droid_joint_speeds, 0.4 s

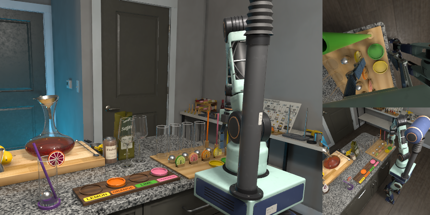R joints 22 20 -22 121 12 42 38, 333 -262 1006, 0 1 -100, -100 0 0, 82. Torso joints 424. Base. Camera -521 728 1397, 81 -56 -16, -57 -82 2

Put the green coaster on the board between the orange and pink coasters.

[0.04, 0.05, 0.01, -0.02, 0.03, -0.03, -0.06, 0.40, 0.000, 0.000, 0.000, 0.000]
